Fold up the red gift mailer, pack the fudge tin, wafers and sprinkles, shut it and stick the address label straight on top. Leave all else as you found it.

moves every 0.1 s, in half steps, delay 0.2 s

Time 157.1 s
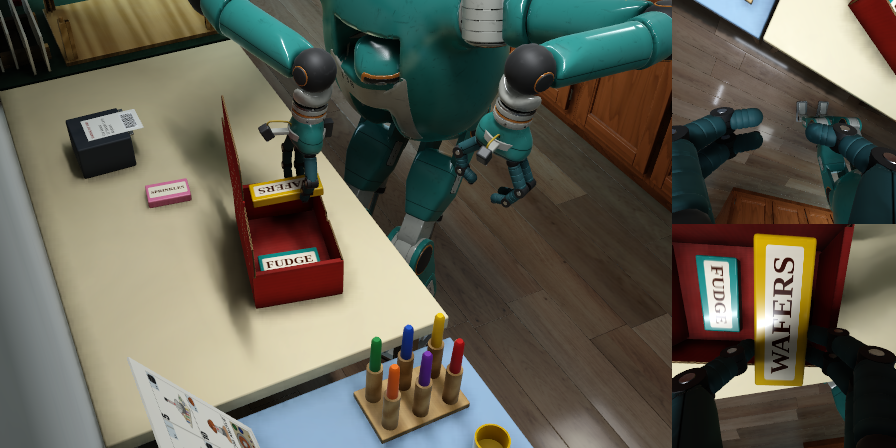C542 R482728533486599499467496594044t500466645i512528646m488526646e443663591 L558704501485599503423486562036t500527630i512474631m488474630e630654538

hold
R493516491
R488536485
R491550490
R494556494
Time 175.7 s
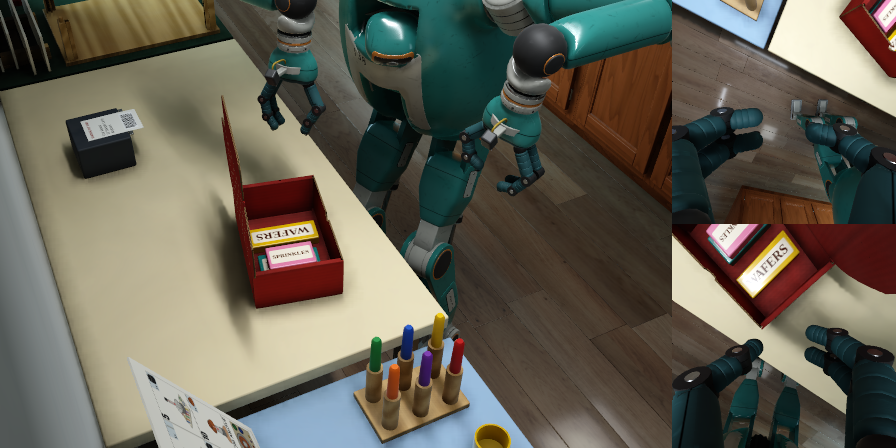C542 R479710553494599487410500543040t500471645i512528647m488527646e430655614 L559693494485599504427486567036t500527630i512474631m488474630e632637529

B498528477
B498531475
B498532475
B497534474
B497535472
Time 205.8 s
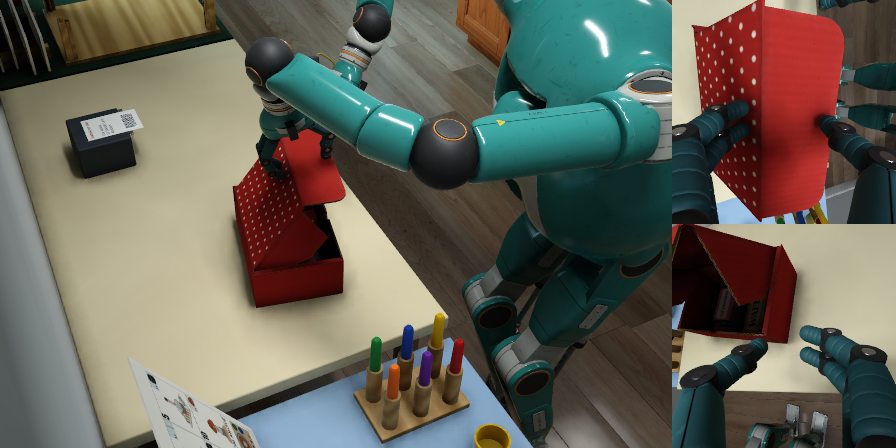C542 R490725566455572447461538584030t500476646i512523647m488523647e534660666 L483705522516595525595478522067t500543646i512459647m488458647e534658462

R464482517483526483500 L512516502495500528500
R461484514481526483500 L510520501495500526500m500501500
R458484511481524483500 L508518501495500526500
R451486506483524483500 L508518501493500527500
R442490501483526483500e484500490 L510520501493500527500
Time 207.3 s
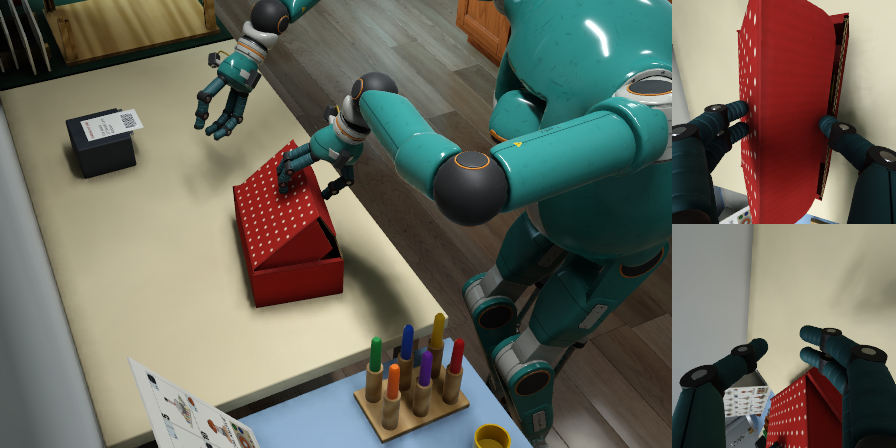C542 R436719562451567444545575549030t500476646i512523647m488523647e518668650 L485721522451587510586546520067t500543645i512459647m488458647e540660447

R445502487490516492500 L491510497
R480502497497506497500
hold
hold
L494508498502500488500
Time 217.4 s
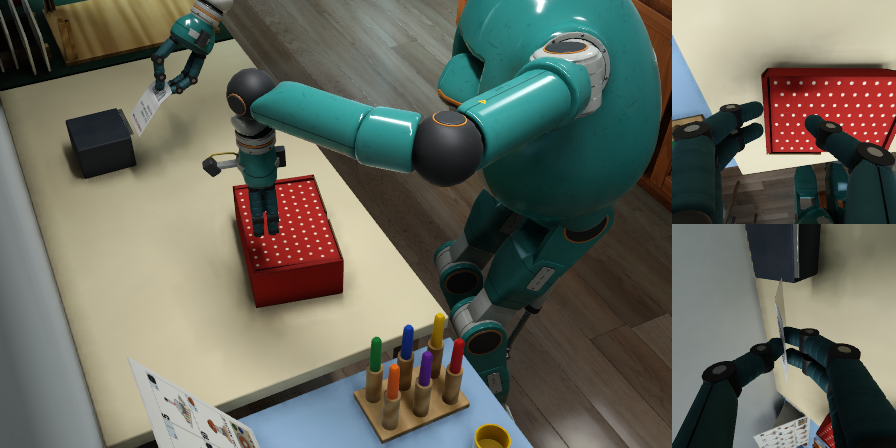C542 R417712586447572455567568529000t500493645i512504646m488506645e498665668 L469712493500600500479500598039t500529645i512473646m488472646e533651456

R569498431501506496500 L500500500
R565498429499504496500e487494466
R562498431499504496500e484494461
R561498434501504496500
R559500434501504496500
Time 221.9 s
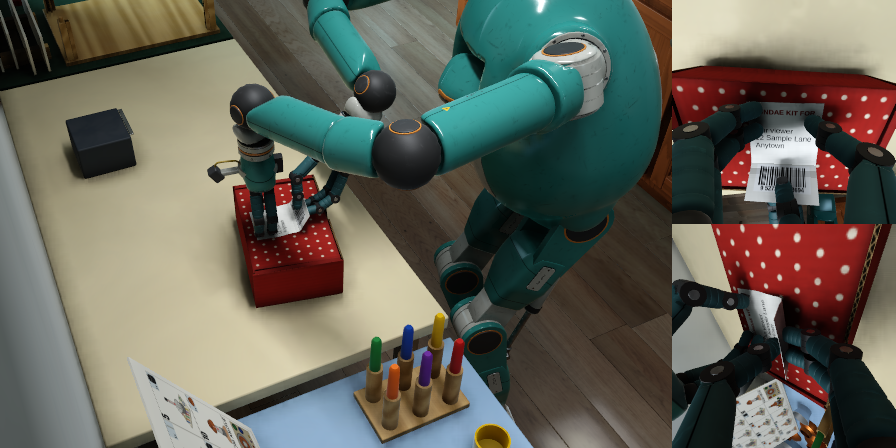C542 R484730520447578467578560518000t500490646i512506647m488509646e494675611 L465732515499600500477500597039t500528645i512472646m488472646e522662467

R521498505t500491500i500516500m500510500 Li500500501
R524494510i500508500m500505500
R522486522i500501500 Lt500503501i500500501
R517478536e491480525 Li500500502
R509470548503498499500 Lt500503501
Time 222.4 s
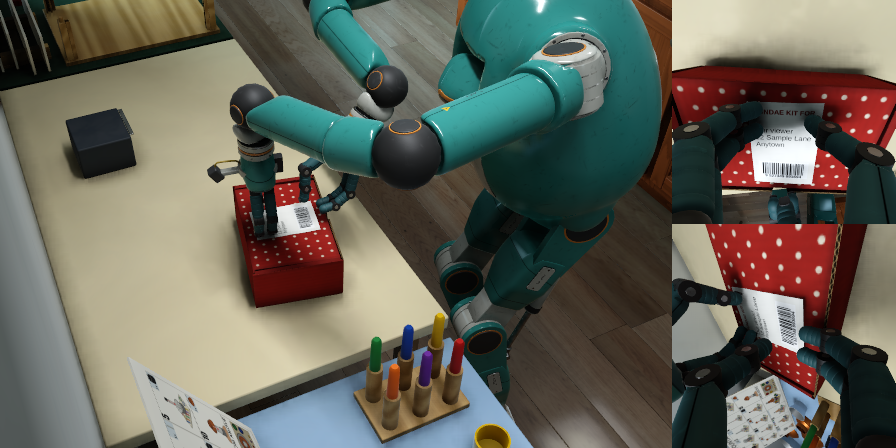C542 R490728523447578466578560518024t500480645i512522646m488520646e494675611 L465732515499600500477500597039t500528645i512472646m488472646e522662467

R495468562504494499500t500490500i500509500m500509500
R482474574509490499500t500482500i500517500m500518500 L500514500t500502501
R473482584511486498500t500483500
R465484587514484496500i500511500m500511500e497464599
R463486587514482496500e506462599 L500514500i500498501
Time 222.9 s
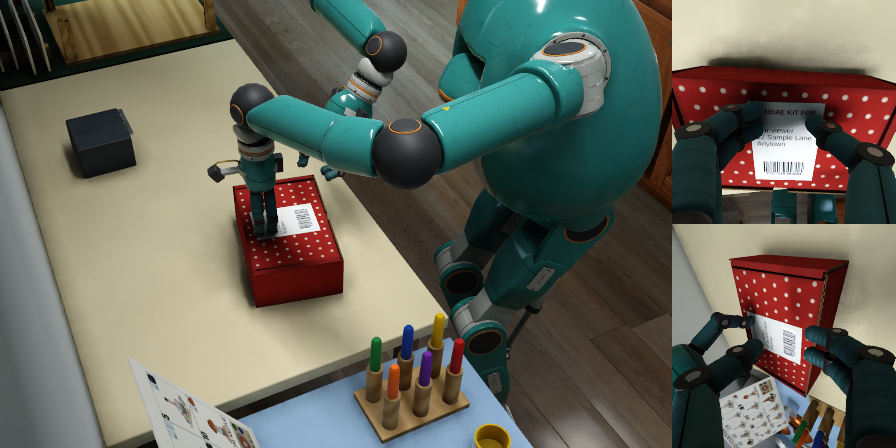C542 R490720539449580467577559525046t500468645i512531646m488531646e491668625 L466732515499600500477500597039t500529646i512473647m488472646e522661467

R463486587513482498500e513464598
R463486589513482498500 Lt500503501
R463486587516482497500
R472488567511486498500
R485496531
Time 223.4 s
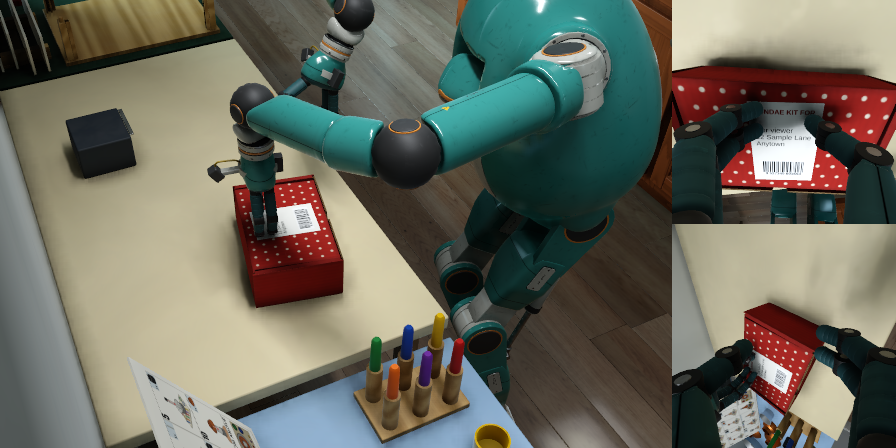C542 R480717564457585470572553545060t500461645i512538646m488538646e493659653 L465732515499600500477500597039t500528646i512472647m488472646e521661467

hold
hold
R498500499 Li500498501
L504506501t500504500
L509490503
L521480507e506480494
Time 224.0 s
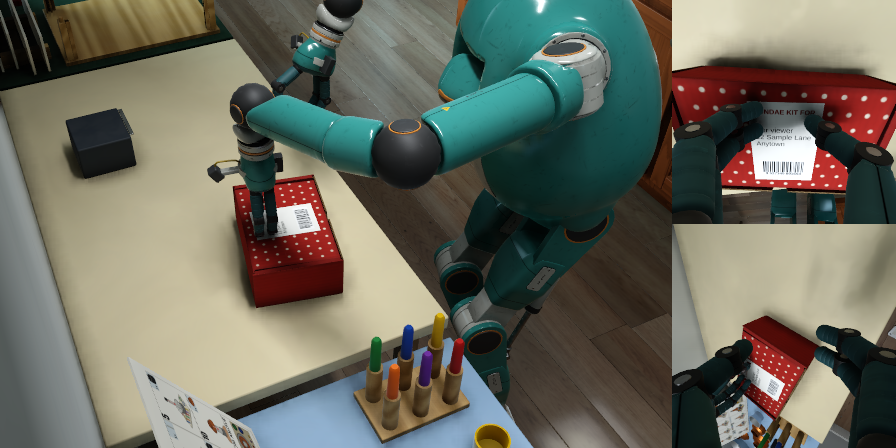C542 R478716571459586471570551550060t500461645i512538646m488538646e496657662 L465732515499600500477500597039t500528646i512472647m488472646e521661467

L533480509t500499500i500499500
L538496511t500497500i500501499
L531512509
L520520505
L510524501
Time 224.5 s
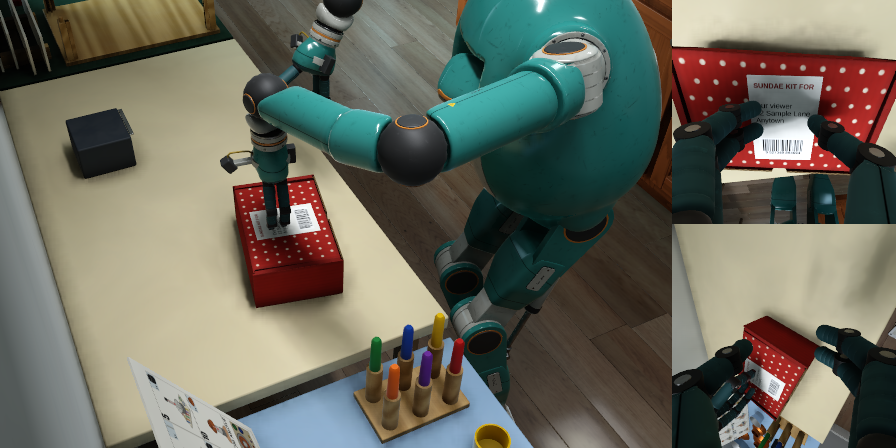C542 R478715571458586471570551550060t500461645i512538646m488538646e496656662 L472729517500600500477500597042t500531646i512471647m488472646e524658465

L506510500
L508486501500502500500
L520476505
L535482510
L539498509
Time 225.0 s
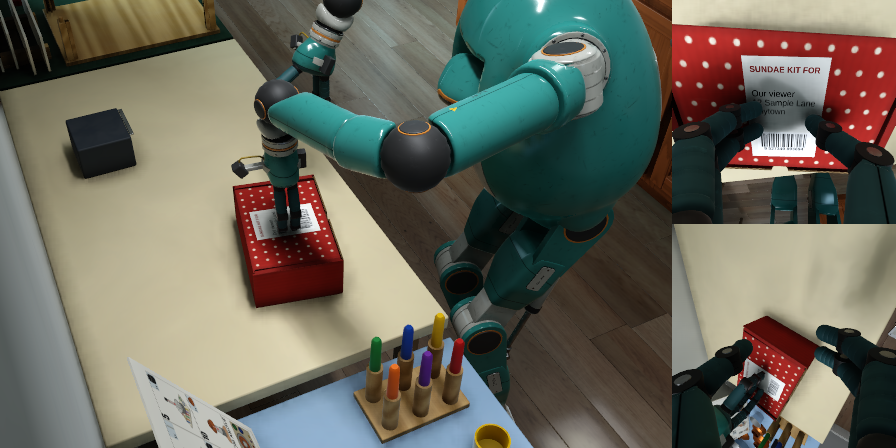C542 R477716571459586471570551550060t500461645i512538646m488538646e496656662 L476731518500600500477500597040t500529646i512472646m488472646e525659463

L530512506
L518520504
L509524503
L504504501
L502468501
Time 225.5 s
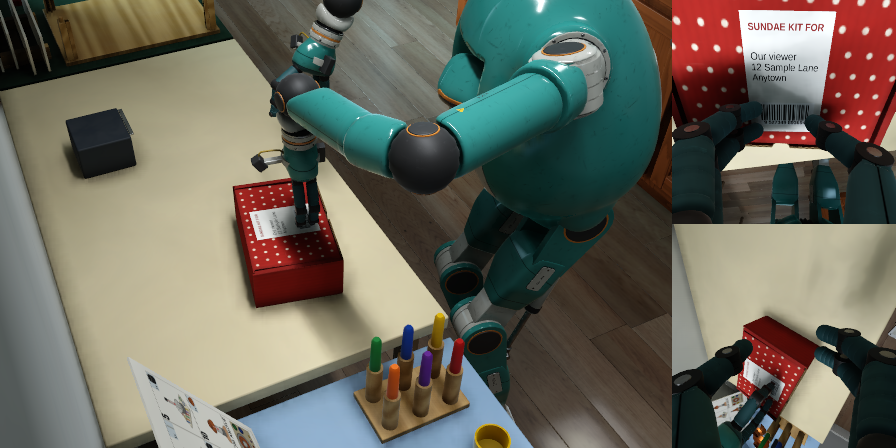C542 R477716571459586471570551550060t500461645i512538646m488538646e496656662 L484731520500600500477500597040t500529646i512472646m488472646e527658461

L502442488t500508500i500492500m500491500
L507436468499500502500t500515500i500485500m500485500
L512444443
L516460419499500504500e561468452
L518470405498500506500e574470447
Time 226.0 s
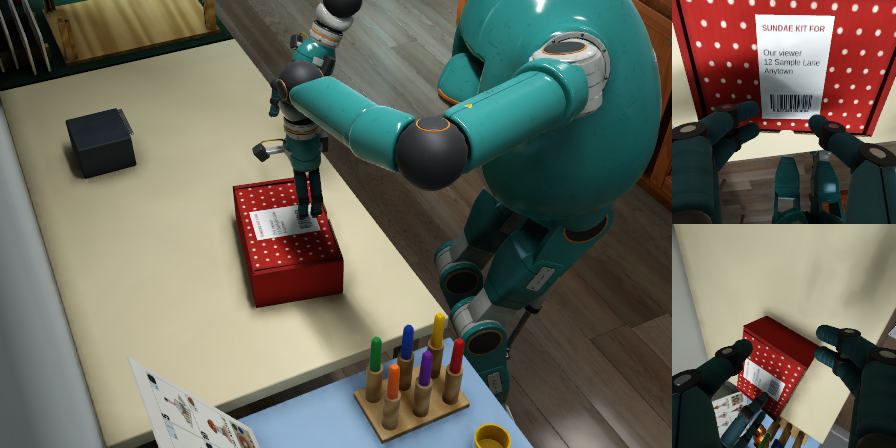C542 R477716571459586471570551550060t500461645i512538646m488538646e496656662 L485722517499600500478500597053t500535646i512466647m488466646e530654458

L520472401500500506500
L519472403498500506500
L520472401498500506500
L520474401499500504500
L520472401499500504500
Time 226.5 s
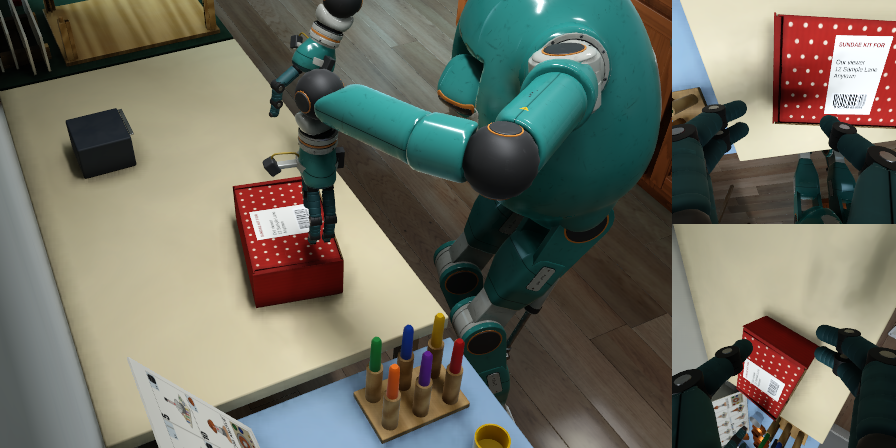C542 R477716571459586471570551550060t500461645i512538646m488538646e496657662 L490712492494600499478500597069t500544646i512457646m488458646e550647445

L516478425499500504500
L507490467
hold
hold
hold
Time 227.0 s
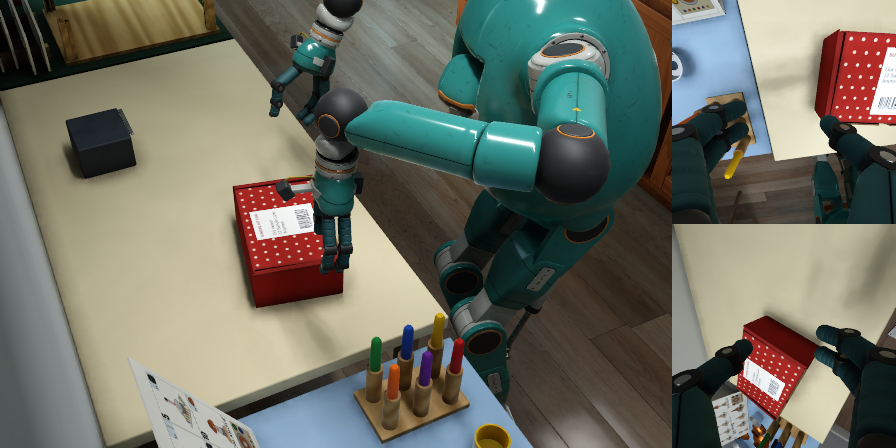C542 R478715571459586471570551550060t500461645i512538646m488538646e496657662 L494706471490599498478500597069t500544646i512457646m488458646e567644439

hold
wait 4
L501500498
hold
hold
hold
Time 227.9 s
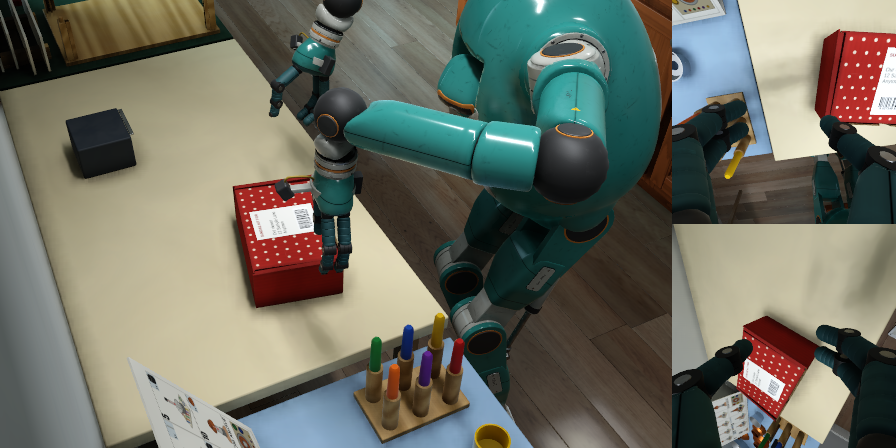C542 R477716571459586471570551550060t500461645i512538646m488538646e496657662 L494706471490599498478500597069t500544646i512457646m488458646e567644439

hold
hold
hold
hold
hold
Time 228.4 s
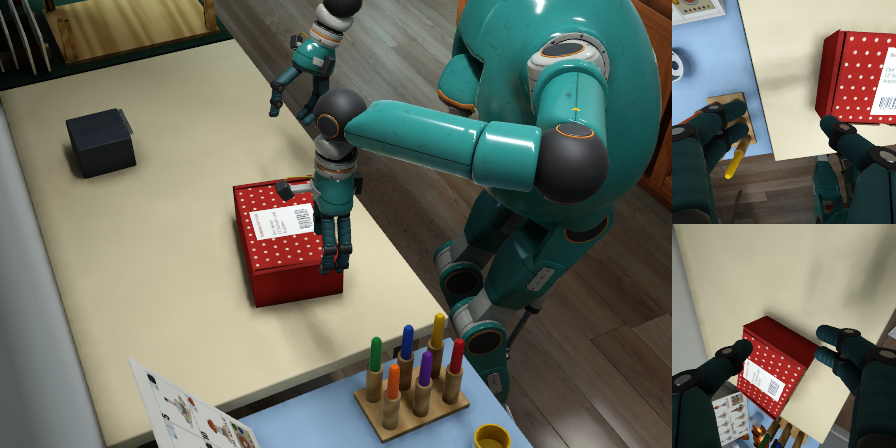C542 R477716571459586471570551550060t500461645i512538646m488538646e496657662 L494706471490599498478500597069t500544646i512457646m488458646e567644439

done
